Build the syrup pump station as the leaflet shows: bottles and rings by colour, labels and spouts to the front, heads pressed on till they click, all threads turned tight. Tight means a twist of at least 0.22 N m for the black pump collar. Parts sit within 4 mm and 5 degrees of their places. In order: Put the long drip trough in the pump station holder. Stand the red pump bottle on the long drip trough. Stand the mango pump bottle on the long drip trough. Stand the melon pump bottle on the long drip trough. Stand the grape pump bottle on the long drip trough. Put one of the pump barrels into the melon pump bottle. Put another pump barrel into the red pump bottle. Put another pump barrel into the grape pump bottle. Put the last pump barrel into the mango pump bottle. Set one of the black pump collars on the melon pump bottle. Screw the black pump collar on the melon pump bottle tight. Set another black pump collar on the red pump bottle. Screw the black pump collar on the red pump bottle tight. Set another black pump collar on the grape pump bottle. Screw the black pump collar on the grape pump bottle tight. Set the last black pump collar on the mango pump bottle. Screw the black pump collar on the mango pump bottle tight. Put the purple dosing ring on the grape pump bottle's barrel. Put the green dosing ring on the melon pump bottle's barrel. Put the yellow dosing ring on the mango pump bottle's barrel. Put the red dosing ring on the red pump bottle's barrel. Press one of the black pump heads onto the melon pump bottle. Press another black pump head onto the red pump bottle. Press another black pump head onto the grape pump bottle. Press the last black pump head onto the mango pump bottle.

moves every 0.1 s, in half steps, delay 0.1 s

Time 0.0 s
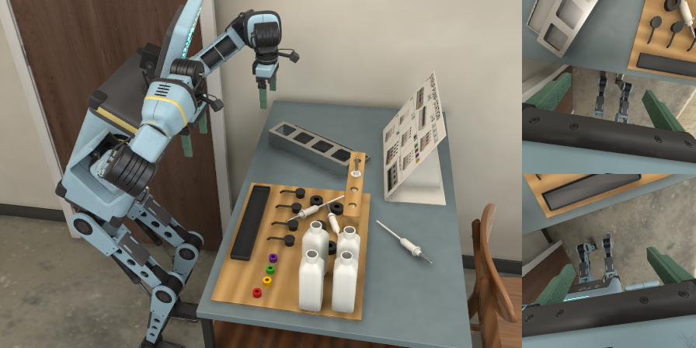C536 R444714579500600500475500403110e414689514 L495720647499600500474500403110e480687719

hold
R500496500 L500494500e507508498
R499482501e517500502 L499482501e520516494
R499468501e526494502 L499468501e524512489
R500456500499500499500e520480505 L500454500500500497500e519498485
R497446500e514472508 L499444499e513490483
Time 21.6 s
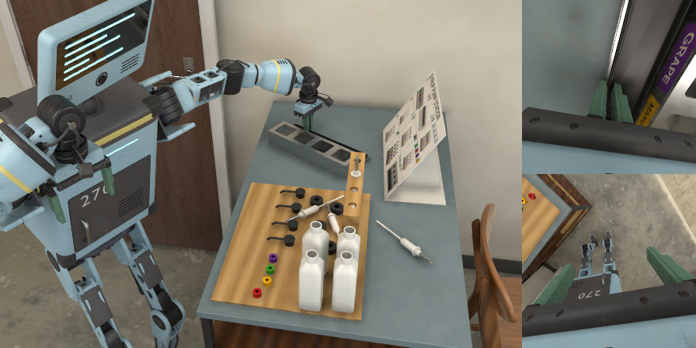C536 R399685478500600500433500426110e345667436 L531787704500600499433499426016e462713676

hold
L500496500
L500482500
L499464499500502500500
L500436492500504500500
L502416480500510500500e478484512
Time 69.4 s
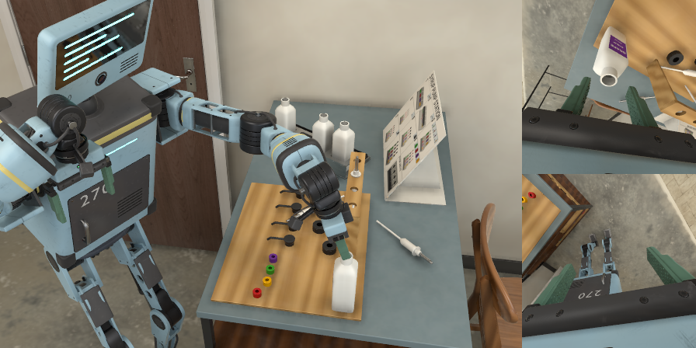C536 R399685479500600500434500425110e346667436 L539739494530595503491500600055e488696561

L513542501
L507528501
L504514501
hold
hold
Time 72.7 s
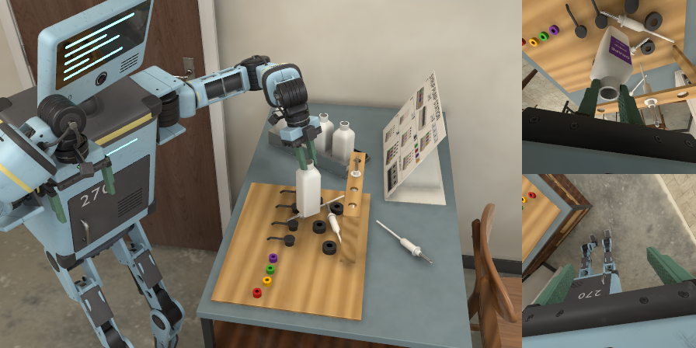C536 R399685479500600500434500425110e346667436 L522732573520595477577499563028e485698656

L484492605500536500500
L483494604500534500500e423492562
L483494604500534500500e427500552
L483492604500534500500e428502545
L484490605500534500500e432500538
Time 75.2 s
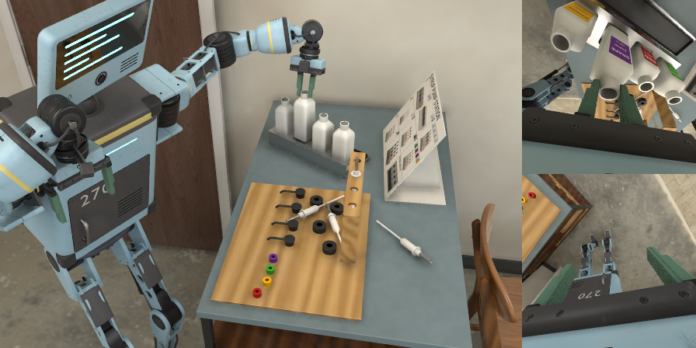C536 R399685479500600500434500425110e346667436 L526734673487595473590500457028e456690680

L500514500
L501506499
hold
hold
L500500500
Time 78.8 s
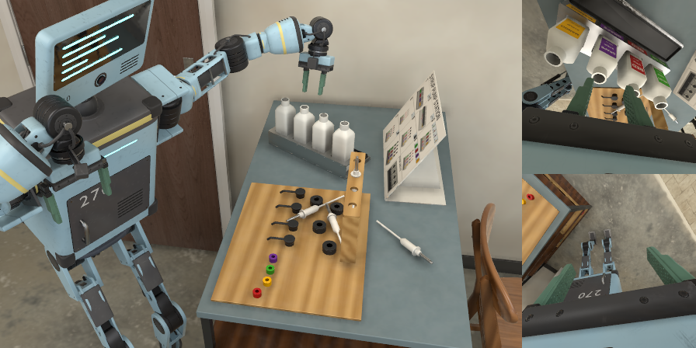C536 R397684478500600500431500428110e343667437 L535733677486595473589500454046e467692673

B508501450
B509502442
B511502435
B512502429
B512502425
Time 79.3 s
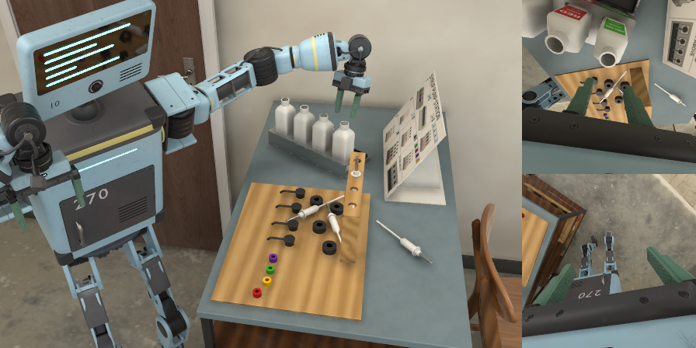C536 R382684471500600500417500444110e322667442 L559733636481595477577500436046e490692649

B512502424
B512501425
B512501427
B511502431
B510502437
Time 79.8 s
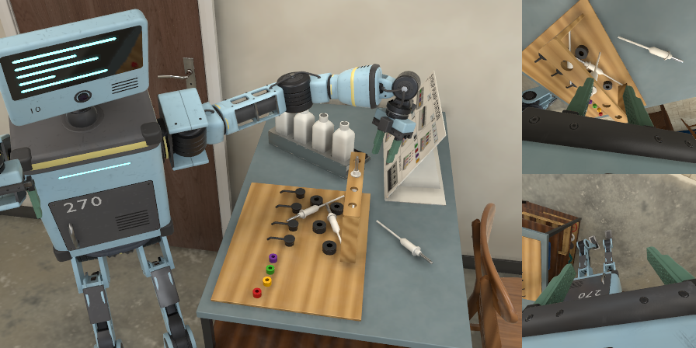C536 R360685467500600500405500470110e294667456 L577733574475595484555500417046e515692607

B509502445
B508501454
B506501464
B504501475
B502500487
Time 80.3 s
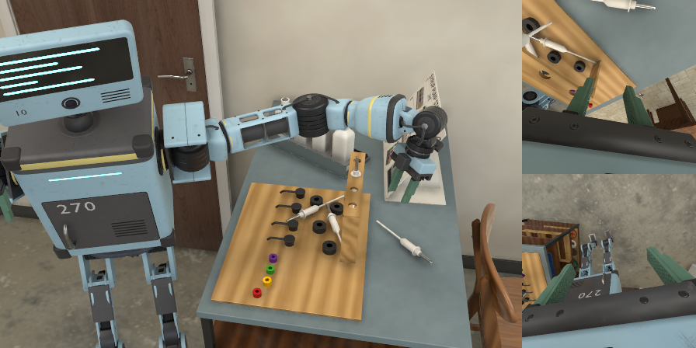C536 R346685468500600500401500488110e278667471 L579733534472595489539500408046e524692575

hold
hold
hold
hold
hold
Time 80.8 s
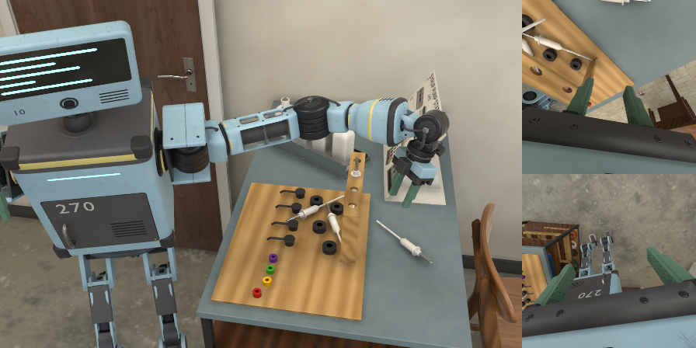C536 R345685468500600500401500489110e277667473 L579733532472595489538500408046e525692571

L506510497500488497472
L511520494500476492500
L514526494500470489500
L517528494500468489500
L518528492500468489500
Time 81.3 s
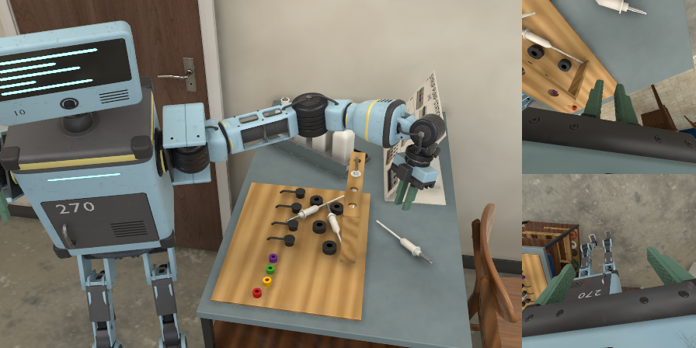C536 R345685468500600500401500489110e277667473 L581738530481597484554497416018e524691575

L518526492499466486500
L518526492499466486500
L517526494501466487500
L517528494502466489500
L518528495502466489500
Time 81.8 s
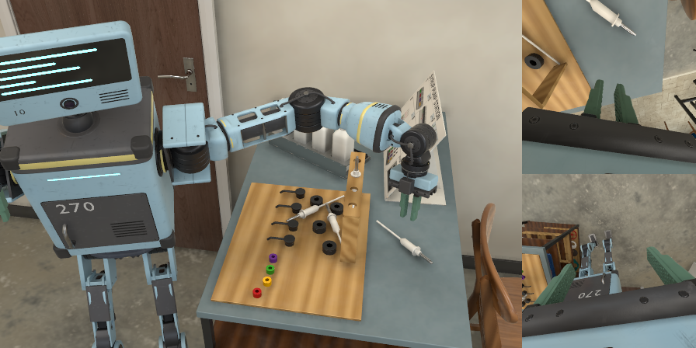C536 R345685468500600500401500489110e277667473 L586745528498598481577490437018e522691580

L517526497505468488500
L517526497505468488500e499502501
L515526495505466488500e501504499
L515526495507466490500
L515524498505466491500
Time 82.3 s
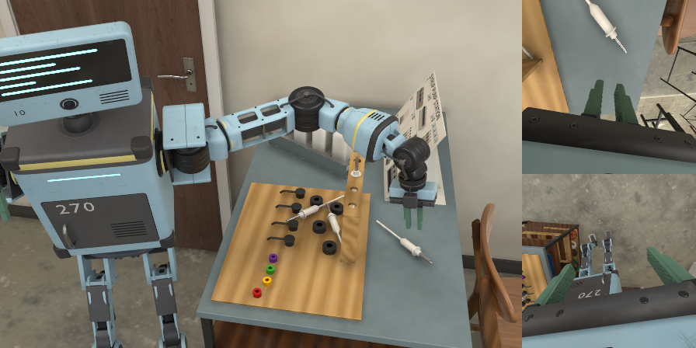C536 R345684468500600500401500489110e277667473 L590753527514598488592482464018e522690581

L514526497507466493500
L514526497508466491500
L515526498508466491500
L514526499508466491500
L514526499510466493500
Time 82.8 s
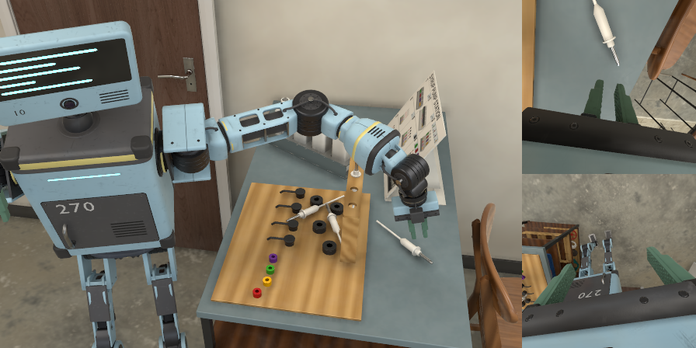C536 R345685468500600500401500489110e277667473 L594760526524597501597476494018e524690576

L513526498511466494500
L513526498511466494500
L511526500510466493500
L511524500511466494500
L511522500510468495500
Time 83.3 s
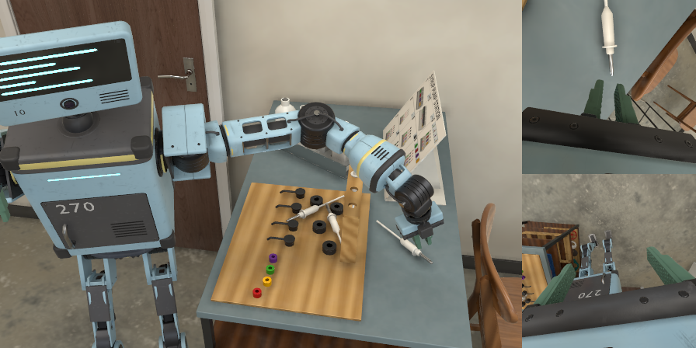C536 R345685468500600500401500489110e277667473 L598768526527594519592469523018e526694566

L510524498510468495500
L510528501513466495500
L510532504511468497500
L509532505507478498500
L509530508506486500500
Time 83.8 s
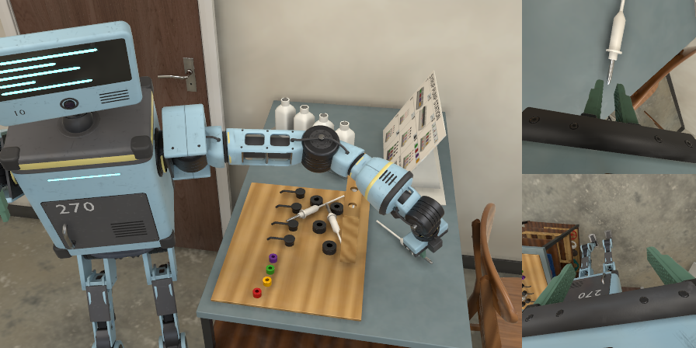C536 R345685468500600500401500489110e277667473 L601775526522591535580463546018e528703551

L505518507504494498500
hold
hold
hold
L503512506
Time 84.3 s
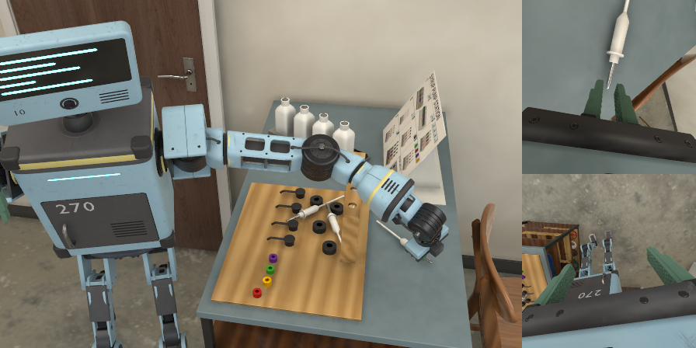C536 R345684468500600500401500489110e277667473 L602778527521590538578461549018e528706546

L506524514
L508534518
L509538517
L508534515
L505526510
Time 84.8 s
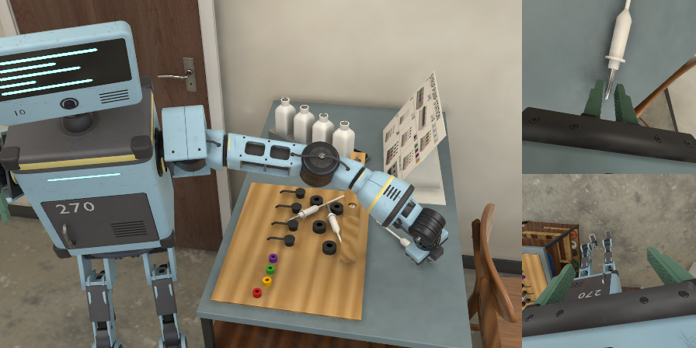C536 R345685468500600500401500489110e277667473 L603786531521590538578461549018e527710544

L503512506
hold
hold
L500500500499500499482
hold
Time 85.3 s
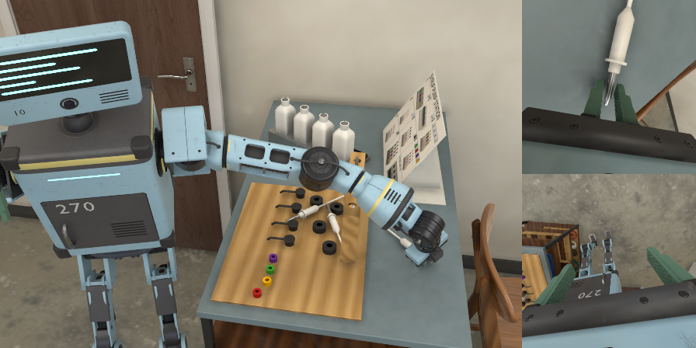C536 R345685468500600500401500489110e277667473 L604788532521590538578461549017e527712542

hold
L500500500
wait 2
L497484497
L497468494
L500450497491500495500
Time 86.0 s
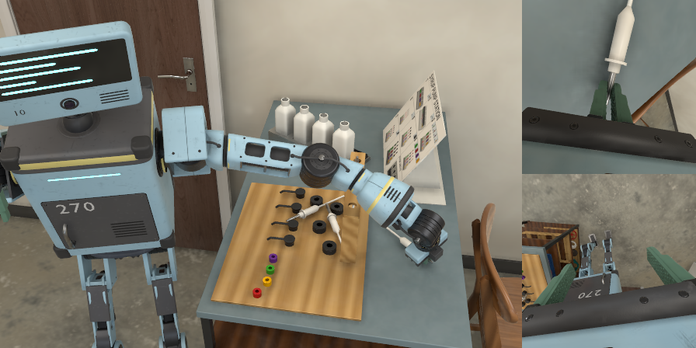C536 R345685468500600500401500489110e277667473 L604786532522590538578461549008e527711544

L500440497483500489500
L501428499475500485500
L501424499470500483500e491438587
L501424499468500481500e481446588
L499430499468500481500e478454580
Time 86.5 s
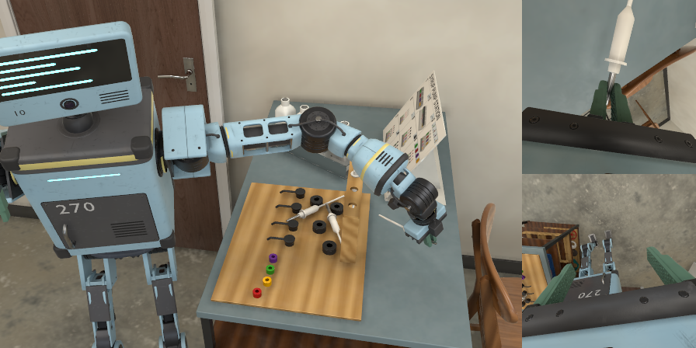C536 R345685468500600501401500489110e277667473 L604768531533592519573462557008e527696562

L501432499468500481500e474460572
L503436500468500481500e474470566
L501440499470500483500e473480562
L501444499470500483500
L501448499468500481500
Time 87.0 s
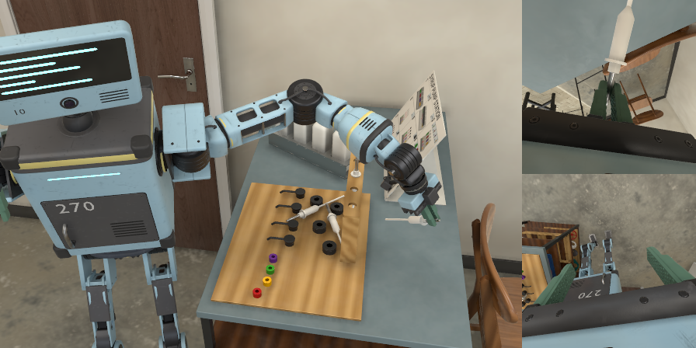C536 R345684468500600500401500489110e277666473 L604750530548587491567469567008e520686582

L501450499470500480500
L501454499470502480500
L501458499470502483500
L501462499470500483500
L501466499470500480500
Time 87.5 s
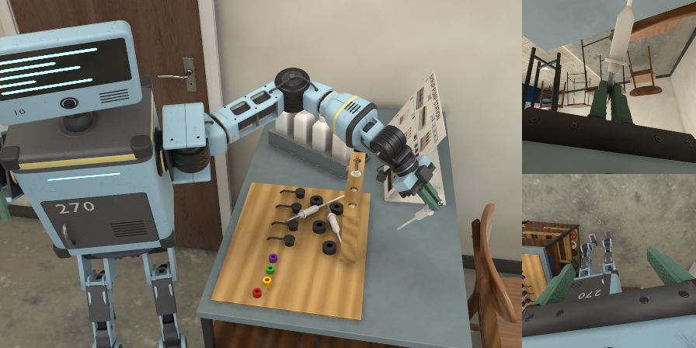C536 R345685468500600500401500489110e277667473 L605737530562571467563480575008e513684596

L503470500470500480500
L501474501468500481500e477532533
L500480500468500481500e479546532
L500484500470500480500
L501486501470500480500
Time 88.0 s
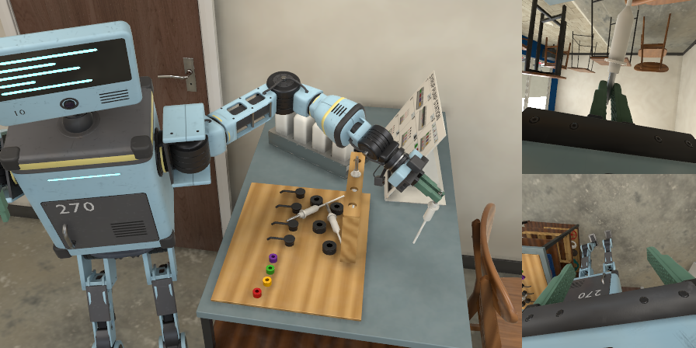C536 R345685468500600500401500489110e277667473 L605730530573546449560492579008e506691606

L500494500472500483500
L493508496483500489500
L484516491493500496500
L471498470
L458476448
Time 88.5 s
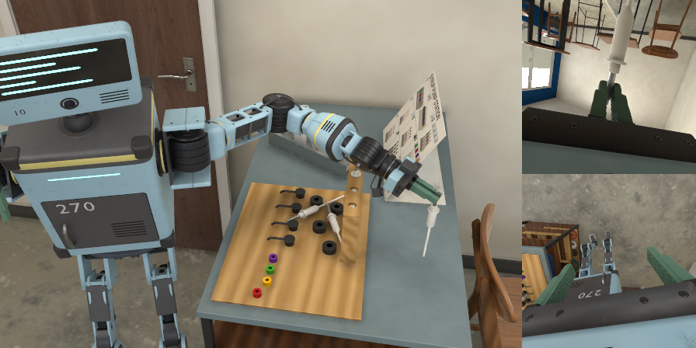C536 R345684468500600500401500489110e277667473 L602730528577529443560500580008e502710610

L452462434
L446458426
L445456424
L445454424499500499500
L448456424
